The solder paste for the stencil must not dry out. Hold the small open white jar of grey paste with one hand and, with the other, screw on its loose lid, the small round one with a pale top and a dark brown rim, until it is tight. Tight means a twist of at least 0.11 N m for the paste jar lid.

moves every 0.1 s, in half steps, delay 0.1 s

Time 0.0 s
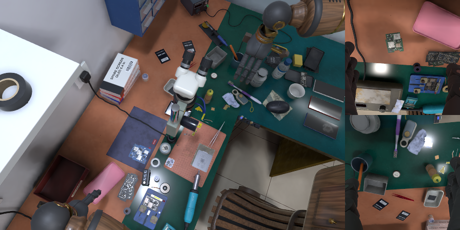C569 R579683374500600500458500409127t500425645i523574647m500574647r477574647e664616367 L439700242500600500542500591126t500576645i523426647m500426647r477426647e516657207

hold
Ri500503499r500503499
Ri500511495r500511495
Ri500517491r500517491
Ri500520489r500520489
Ri500514491r500514491
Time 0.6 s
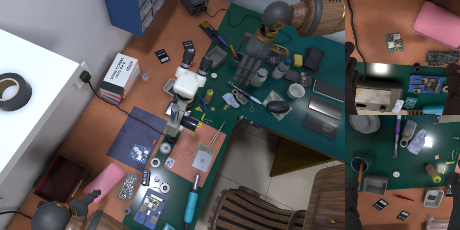C569 R579683374500600500458500409127t500425645i523589639m500574647r477589639e664616367 L439700242500600500542500591126t500576645i523426647m500426647r477426647e516657207

Ri500513490r500513490
Ri500506495r500506495
Ri500509492r500509492
hold
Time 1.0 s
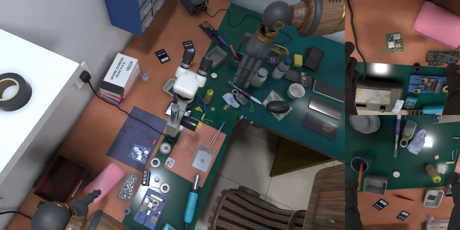C569 R579683374500600500458500409127t500424645i523599633m500574647r477599633e664616367 L439700242500600500542500591126t500576645i523426647m500426647r477426647e516657207

R500504500i500504496r500504496 L500504500
R500518500i500503497r500503497e500520500 L500518500e500518500
R500536500i500503497r500503497e499528502 L500534500e500538500
R500548500i500503498r500503498e500550500 L500548500e500548500
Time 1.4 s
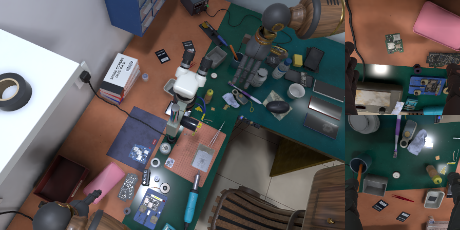C569 R579687374500600500458500409127t500424645i523600632m500574647r477600632e664620367 L439704242500600500542500591126t500576645i523426647m500426647r477426647e516661207

R500552500e501566496 L500552500e501546498
R500546500i500503497r500503497e500560497 L501548498e501542498
R501540498i500501499r500501499e500548497 L501540498e500540500
R501532498e500528503 L500532500e500538500
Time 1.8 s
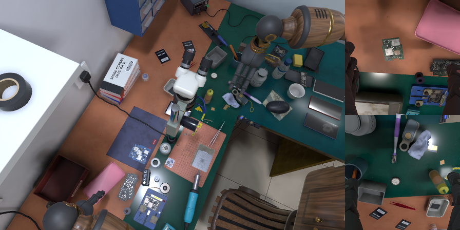C569 R579697374500600500458500409127t500424645i523602629m500574647r477602629e664630366 L439714242500600500542500591126t500576645i523426647m500426647r477426647e516669206

R500518500e498500506 L500518500e499530502
hold
hold
R501498498
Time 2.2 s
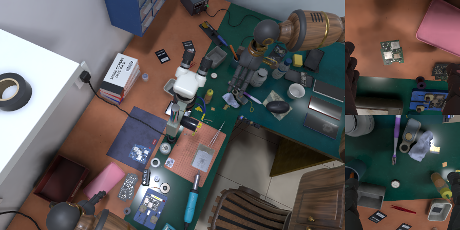C569 R578700375500600500458500409127t500424645i523602629m500574647r477602629e663633367 L439717242500600500542500591126t500576645i523426647m500426647r477426647e516675207

hold
Rt500502500m500499500 Lt500498500i500502500m500502500r500502500
R497502500499506502500t500510500m500490500 L504494508505500497500t500490500i500510500m500510500r500510500
R492502501497512503500t500512500m500488500 L507486519512502495500t500488500i500512500m500512500r500512500
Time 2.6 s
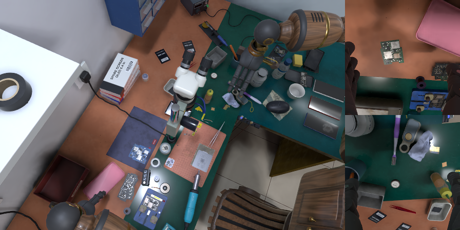C569 R579700374500600500457500410127t500426645i523602629m500573647r477602629e664633367 L439717242500600500542499591126t500575645i523427647m500427647r477427647e516675207

R485502503495520506500t500511500m500489500 L512474533520504491500t500489500i500511500m500511500r500511500
R479504506491528508500t500508499m500490499 L516464547527504486500t500492500i500511500m500511500r500511500
R474506507490532509500t500507499m500489499 L518458551532506483500t500493500i500511500m500511500r500511500
R471508504490534509500t500506500m500489500 L520456551532506483500t500494500i500511500m500511500r500511500
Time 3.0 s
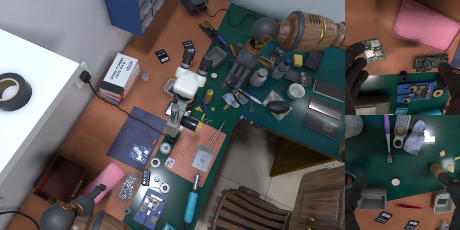C569 R574701376494600494440492420100t500439645i523602629m500556647r477602629e662645365 L443710252511597520544477587100t500561646i523444647m500444647r477444647e513671206

R469506503488534508500t500507500m500488500 L522452549532508483500t500494500i500511500m500511500r500511500
R467506502488534508500t500507500m500487500 L524448549534508481500t500493500i500511500m500511500r500511500
R466508503486534507500t500508500m500488500 L527448546534508481500t500492499i500511500m500511500r500511500
R463508503486534507500t500508500m500488500 L528448544532508483500t500491499i500504500m500504500r500504500
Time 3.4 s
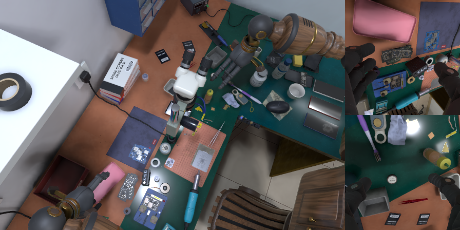C569 R567703376485598487423481440079t500446645i523602629m500542647r477602629e657657362 L449698264525587542544451575080t500554646i523457647m500457647r477457647e511668206

R461508504488534505500t500509500m500489500 L530448543531508481500t500490500i500504500m500504500r500504500
R461508504488534505500t500509500m500495500 L530448543532508480500t500490500
R461508504488534505500t500509500m500495500 L531448541532510480500t500500499
R461508506488534505500t500509500 L532446537532510480500t500491499i500507499m500507499r500507499
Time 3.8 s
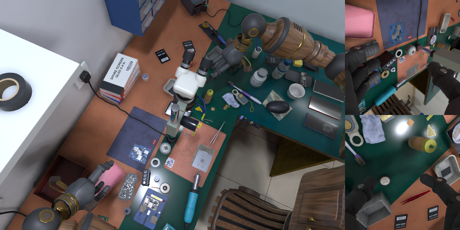C569 R558705377477596482411472464061t500455645i523602629m500533647r477602629e650668359 L455687273539571559540429559067t500545645i523460647m500460647r477460647e509665206

R461508506488534505500t500510500 L533446535532508480500t500497500i500501500m500501500r500501500
R458508507486534504500t500501500m500497500 L532446534531508479500t500495500
R458508507486532504500t500510498i500497502m500483496r500497502 L533446532531510479500
R458508507487534503500t500505500i500500499m500501500r500500499 L531444531531510481500
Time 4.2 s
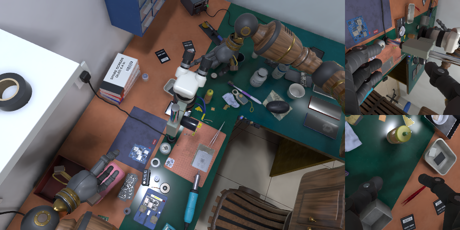C569 R549706378471593479406468488052t500461645i523602629m500530647r477602629e643673357 L462676280551552568532414540062t500542645i523462647m500462647r477462647e509664207

R458508507487534503500t500505500i500501499m500503501r500501499 L533444530531508479500
R458508507489534504500t500502500 L531444528529508477500
R458508507489534504500i500501500m500504500r500501500 L532444527529510477500
R458506507486534504500t500501500 L532442527531510479500
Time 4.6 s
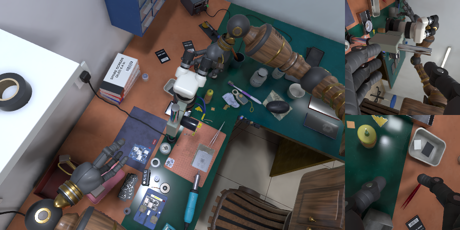C569 R539708380462590479408466519046t500467645i523603629m500530647r477603629e633679353 L470661288564523573518403515062t500541645i523461647m500461647r477461647e509663209

R458508507486534504500 L532444527531510479500
R458508507487534503500 L532442524529510477500
R456506505487534503500 L531440523528510476500
R455506504487534503500 L532442521526510478500
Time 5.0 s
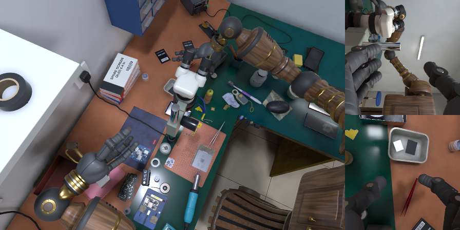C569 R529710382455587480417468545046t500467645i523602629m500531646r477602629e626682350 L477648293571496571501400493062t500541645i523461647m500461647r477461647e511663214

R455506504486534504500 L530442520528512479500
R455506504486534504500 L530442520529512477500
R456506505486534504500 L529444519528512476500
R455506504486534504500 L527446515526512475500
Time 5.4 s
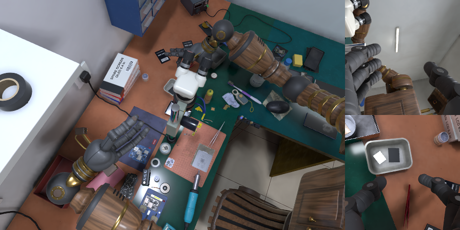C569 R519712383448584483433472568046t500467645i523602630m500531646r477602630e619684347 L484635298574470561483405473062t500541645i523461647m500461647r477461647e514663219

R455506504486534501500 L521452509522510479500
R455506507486534501500 L515466507516506484500
R456508505486534504500 L509480505510504491500
R456508505486534504500 L504492501
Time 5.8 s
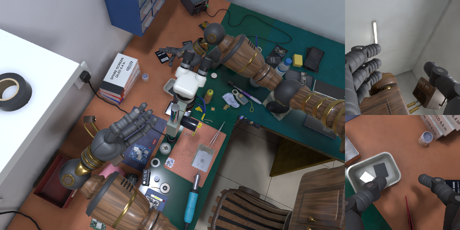C569 R509713384443581488453480586046t500467645i523602630m500531646r477602630e611685344 L487627299572454552470412463062t500541645i523461647m500461647r477461647e517663223

R458510507487532503500
R455510507487532503500
R455512507486534504500
R459510505486534504500
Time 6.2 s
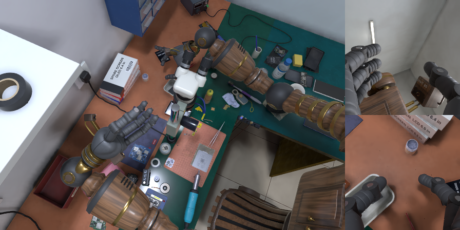C569 R498716386439579494476489597046t500467645i523602630m500531646r477602630e603685340 L487627299572453552470412462062t500541645i523461647m500461647r477461647e517663223

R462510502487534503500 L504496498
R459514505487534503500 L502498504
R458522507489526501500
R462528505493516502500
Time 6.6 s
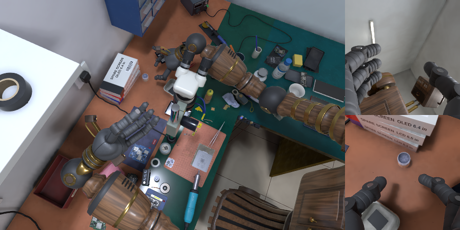C569 R489720387438578500499499600046t500467645i523602630m500531646r477602630e595684337 L487627299572453551470412462062t500541645i523461647m500461647r477461647e517662223

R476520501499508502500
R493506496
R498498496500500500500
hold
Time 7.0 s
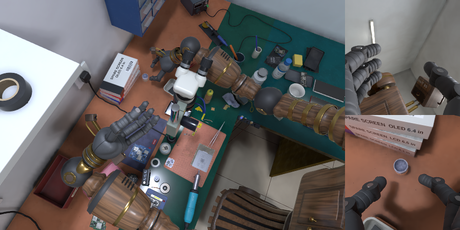C569 R487722387437578502503500600046t500467645i523602630m500531646r477602630e592683335 L487627299572453551470412462062t500541645i523461647m500461647r477461647e517662223

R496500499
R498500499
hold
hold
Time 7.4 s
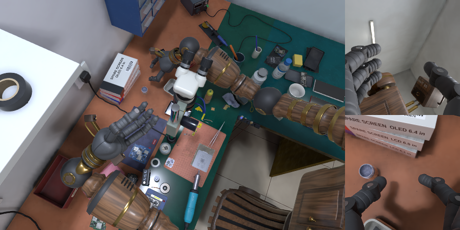C569 R486723387437578502503500600046t500467645i523602630m500531646r477602630e592683335 L487627299572453551470412462062t500541645i523461647m500461647r477461647e517662223

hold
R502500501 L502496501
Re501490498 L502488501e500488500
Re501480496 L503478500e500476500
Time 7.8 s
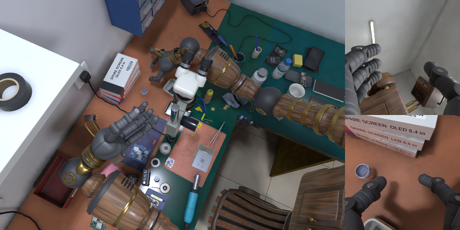C569 R486723387437578502503500600046t500467645i523602630m500531646r477602630e592683335 L487626299572453551470412462062t500541645i523461647m500461647r477461647e517661223

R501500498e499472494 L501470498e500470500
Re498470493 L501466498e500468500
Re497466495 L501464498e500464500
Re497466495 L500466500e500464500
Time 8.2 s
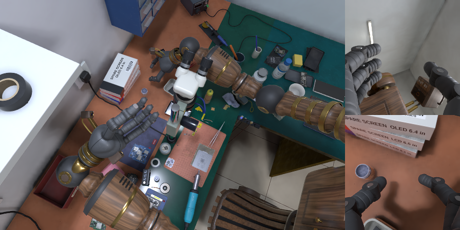C569 R486723387437578502503500600046t500467645i523602630m500531646r477602630e591678335 L487619299572453551470412462062t500541645i523461647m500461647r477461647e517656223

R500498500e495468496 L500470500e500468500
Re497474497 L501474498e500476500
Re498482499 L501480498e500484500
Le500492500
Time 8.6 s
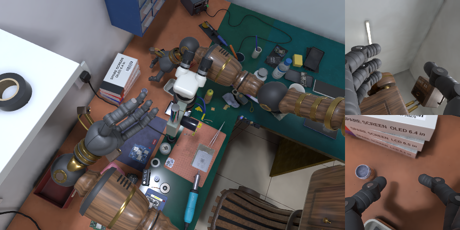C569 R486723387437578502503500600046t500467645i523602630m500531646r477602630e590670334 L487613299572453551470412462062t500541645i523461647m500461647r477461647e517649223

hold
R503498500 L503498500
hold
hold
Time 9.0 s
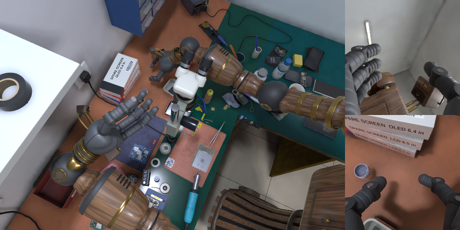C569 R486723388437578502503500600046t500467645i523602630m500531646r477602630e591670334 L487613299572453551470412462062t500541645i523461647m500461647r477461647e517649223

R498500480501496506500
R496504461501494508500
R499508448500492513500
R500508443498490514500
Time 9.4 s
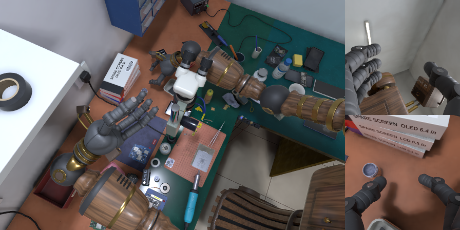C569 R486723382434575500500500600046t500467645i523602630m500531646r477602630e593673332 L487613299572453551470412462062t500541645i523461647m500461647r477461647e517649223

R501510439498490514500
R499508442500490516500 L506496499
R489518460501494511500 L500498503
R477528478501496506500
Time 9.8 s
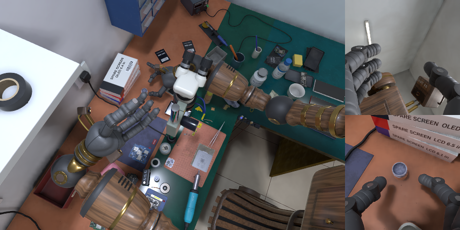C569 R485726369426567495493500600046t500467645i523602630m500531646r477602630e599680326 L488612298572453551470412462062t500541645i523461647m500461647r477461647e517649223

R474528491 L496502505
R478522498499500502500
R483518499
R484514497
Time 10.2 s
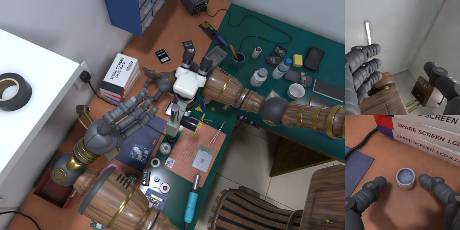C569 R480732367425566494492500600046t500467645i523602630m500531646r477602630e593679324 L487613299572453551470412462062t500541645i523461647m500461647r477461647e517648223

R491508495
R497502497
hold
hold
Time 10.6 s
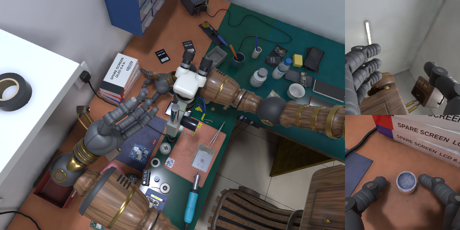C569 R478733367425566494492500600046t500467645i523602630m500531646r477602630e592678323 L487613299572453551470412462062t500541645i523461647m500461647r477461647e517648223

hold
hold
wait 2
R501498498
hold
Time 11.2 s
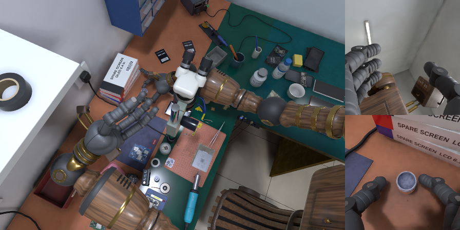C569 R478733367425566494492500600046t500467645i523602630m500531646r477602630e592678323 L487613299572453551470412462062t500541645i523461647m500461647r477461647e517648223

hold
hold
R500498503t500508500m500492500
R503498505t500512500m500489500
Rt500512500m500489500
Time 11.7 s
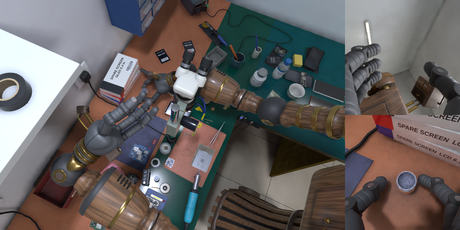C569 R479733367425566494492500600037t500472645i523602630m500526646r477602630e592678324 L487613299572453551470412462062t500541645i523461647m500461647r477461647e517648223

R502500501t500506500m500496500
Rt500501499m500497499
Rt500507498i500496503m500489497r500496503
Rt500509497i500493506m500486496r500493506
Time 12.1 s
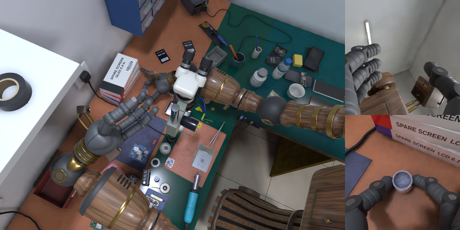C569 R479733368425566494492500600026t500478645i523602630m500521646r477602630e592678324 L487613299572453551470412462062t500541645i523461647m500461647r477461647e517648223

hold
Ri500494505r500494505
Ri500493505r500493505
Ri500494505r500494505
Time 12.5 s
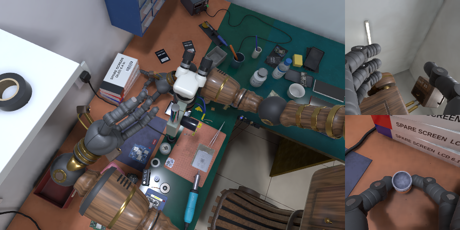C569 R479733368425566494492500600022t500479644i523594637m500518646r477594636e592678324 L487613299572453551470412462062t500541645i523461647m500461647r477461647e517648223

hold
Ri500496502r500496503
hold
R501498498
